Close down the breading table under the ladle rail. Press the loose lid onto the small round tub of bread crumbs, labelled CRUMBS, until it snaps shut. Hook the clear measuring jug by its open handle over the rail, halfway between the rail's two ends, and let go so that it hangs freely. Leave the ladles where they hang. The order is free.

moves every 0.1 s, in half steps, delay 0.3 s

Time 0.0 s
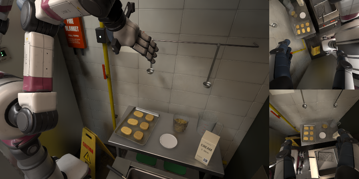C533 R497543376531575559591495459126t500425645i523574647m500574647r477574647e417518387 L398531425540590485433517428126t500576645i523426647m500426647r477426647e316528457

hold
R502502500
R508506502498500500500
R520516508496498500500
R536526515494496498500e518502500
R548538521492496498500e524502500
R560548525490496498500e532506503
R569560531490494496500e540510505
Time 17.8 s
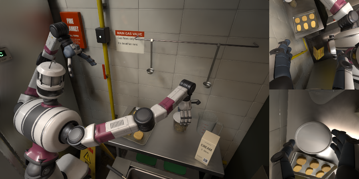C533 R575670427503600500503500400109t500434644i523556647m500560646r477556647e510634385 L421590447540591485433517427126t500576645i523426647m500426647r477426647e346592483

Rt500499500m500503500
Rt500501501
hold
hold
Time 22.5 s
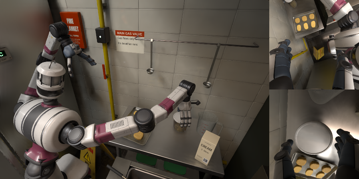C533 R575671427504600501503500400124t500428645i523570646m500570646r477570646e510635383 L420590446540591485433517427126t500576645i523426647m500426647r477426647e346592483

Rt500509499i500495500m500495500r500495500
Rt500501500
Rt500500502i500499501m500496501r500499501
Rt500505503i500495501m500492502r500495501
Rt500511503i500493501m500491502r500493501
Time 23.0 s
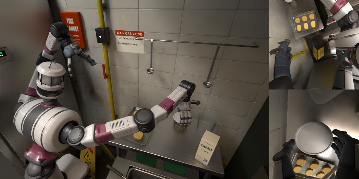C533 R575671427504600501503500400107t500436645i523558646m500561646r477558646e510635383 L420590447540591485433517427126t500576645i523426647m500426647r477426647e346592483

hold
Rt500513501i500493500m500489501r500493500
hold
R500496500i500493500m500488500
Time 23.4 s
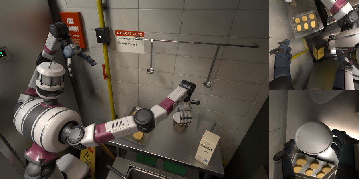C533 R575671427504600501503501400106t500436646i523557647m500560647r477556647e510635383 L420590447540591485433517427126t500576645i523426647m500426647r477426647e346592483

R500492502t500513501
R500492502m500490501
hold
Rt500511501i500496500m500491501r500497500
Rt500510501m500492501
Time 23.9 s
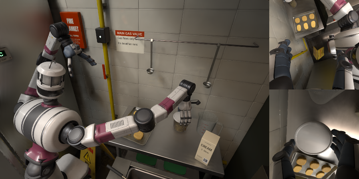C533 R575670428504600501503500400105t500436646i523555647m500559646r477554647e510634384 L421590447540591485433517427126t500576645i523426647m500426647r477426647e346592483

Rt500508501i500497500r500498500
R500506500m500493501
R500510500t500506501i500498500m500495500r500499500
R500508500t500502500i500499500m500498500
R500504500t500499500i500501500m500501500r500501500
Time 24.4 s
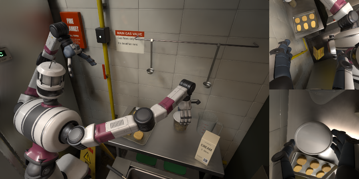C533 R575669428504600500503500400105t500436645i523555647m500559646r477555647e510634384 L421590447540591485433517427126t500576645i523426647m500426647r477426647e346592483

Rt500498500i500502500m500502500r500502500
Rt500497500i500503500m500503500r500504500
Rt500496500i500505500m500504500r500505500
Rt500491499i500512500m500510500r500513500
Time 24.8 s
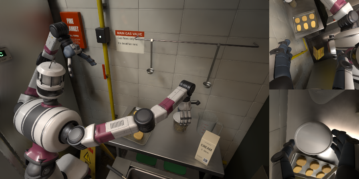C533 R575671428504600500503500400107t500435645i523556646m500560646r477555647e510635384 L421590447540591485433517427126t500576645i523426647m500426647r477426647e346592483

Rt500491500i500511501m500511501r500511501
hold
Rt500497501i500506500r500507500
Rm500501500
Rr500503499
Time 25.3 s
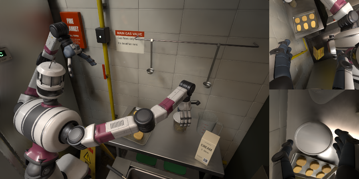C533 R575671428504600500503500400126t500427644i523567647m500570646r477567647e510635384 L421590447540591485433517427126t500576645i523426647m500426647r477426647e346592483

Rt500501500i500501500
hold
hold
R500474500500500498500
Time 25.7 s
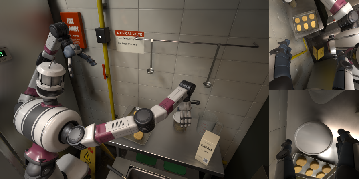C533 R575671428504600500503500400126t500423645i523573647m500574647r477574647e510635384 L421590447540591485433517427126t500576645i523426647m500426647r477426647e346592483

R500446500500502494500
R506430500500506486500
R516432498496510476500
R524452498495514470500
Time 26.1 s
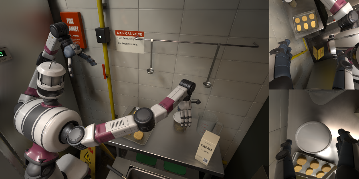C533 R575667428505600501503500400126t500424645i523574647m500574647r477574646e510634384 L421590447540591485433517427126t500576645i523426647m500426647r477426647e346592483

R528472501493518468500
R532484499493520468500
R532490499491520468500
R530494497491518468500
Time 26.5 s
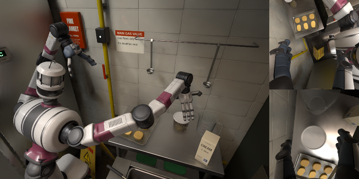C533 R579655427523597497495498400126t500424645i523574647m500574647r477574646e508628384 L420590447540591485433517427126t500576645i523426647m500426647r477426647e346592483

R530494499491518468500
R532496499493518468500
R532500499493520468500
R534506499493520468500
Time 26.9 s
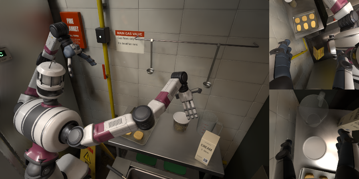C533 R586653426544589486479495402126t500424645i523574647m500574647r477574646e508628382 L421590447540591485433517427126t500576645i523426647m500426647r477426647e346592483

R534510499493518468500
R534518499491516470500
R532522499493516472500
R526520498494512478500
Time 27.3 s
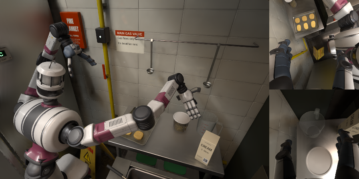C533 R593653426558577475466496406126t500424645i523574647m500574647r477574646e509630383 L421590447540591485433517427126t500576645i523426647m500426647r477426647e346592483

R516514498496506486500
R508508500498502492500
R502504500500502496500
hold
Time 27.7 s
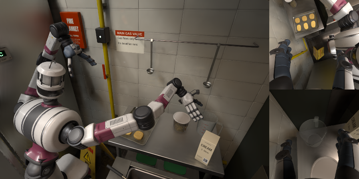C533 R600657425569562464454499411126t500424645i523574647m500574647r477574646e509633386 L421590447540591485433517427126t500576645i523426647m500426647r477426647e346592483

hold
hold
R512514494t500503501i500499500m500499500r500498500
R522528488t500506502i500497501m500497501r500496501
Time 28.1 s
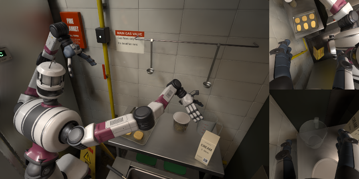C533 R601657425571560462453500412126t500424645i523574647m500574647r477574646e509633387 L421590447540591485433517427126t500576645i523426647m500426647r477426647e346592483

R526536486t500502501i500499500m500499500r500499500
R528532487502498500500t500505502i500497501m500497501r500497501
R528528485t500500499i500501500m500499500r500499500
R528524485t500504501i500499501m500498501r500498501
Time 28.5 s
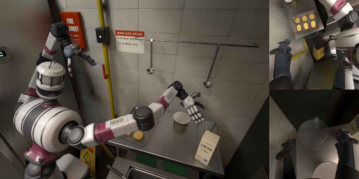C533 R604661424571560462453499412126t500427646i523572647m500573647r477571647e509635387 L421590447540591485433517427126t500576645i523426647m500426647r477426647e346592483

R524522486t500506502i500497501m500497501r500497501
R520516490t500497498i500500499m500501499r500502499
R512510494t500496498
Rm500502499r500503499
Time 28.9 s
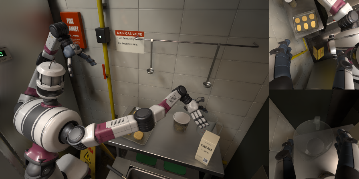C533 R610667421571561463454500411124t500430646i523572648m500571647r477570647e510638388 L421590447540591485433517427126t500576645i523426647m500426647r477426647e346592483

hold
Rt500504500i500496500m500496500r500496500
Rt500512500i500488500m500488500r500488500
Rt500512500i500488500r500488500
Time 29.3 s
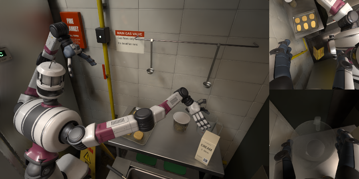C533 R612669420571560463454500411126t500428645i523572647m500571647r477571647e510639390 L421590447540591485433517427126t500576645i523426647m500426647r477426647e346592483

Rt500510500i500489500m500489500r500489500
Rt500506500i500491500m500491500r500496500
Rt500493500i500501500m500501500r500495500
R500500500r500495500
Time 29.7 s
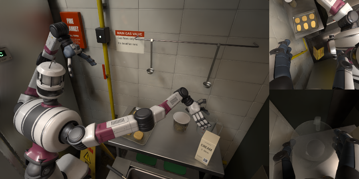C533 R612669420571560464454500411108t500436645i523562647m500562647r477562647e510639390 L421590447540591485433517427126t500576645i523426647m500426647r477426647e346592483

hold
Rt500510501i500495500m500495500r500498500
Rt500520502i500490501m500490501r500495501
Rt500526502i500487501m500487501r500491501
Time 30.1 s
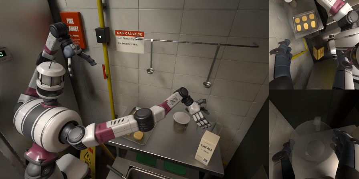C533 R612669420571560464454500411110t500432645i523560647m500560647r477555647e510639390 L421590447540591485433517427126t500576645i523426647m500426647r477426647e346592483

Ri500488501m500488501r500488501
Rt500521501i500486501m500486501r500485501
hold
hold
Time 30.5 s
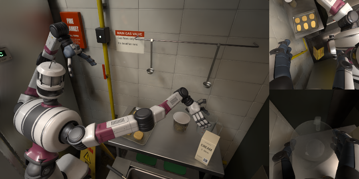C533 R612669420571560464454500411101t500438646i523557647m500557647r477556647e510639390 L421590447540591485433517427126t500576645i523426647m500426647r477426647e346592483

Rr500486501
hold
hold
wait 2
R496476498500494496500
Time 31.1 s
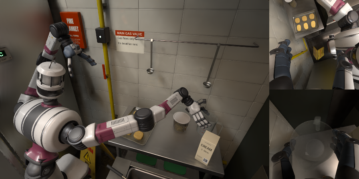C533 R612669420571560464454500411101t500438645i523557647m500557647r477555647e510639390 L421590447540591485433517427126t500576645i523426647m500426647r477426647e346592483

R492450498502488492500
R488420494504482488500e505482430
R484402494504478486500
R484394494504474484500
R482394494504474484500
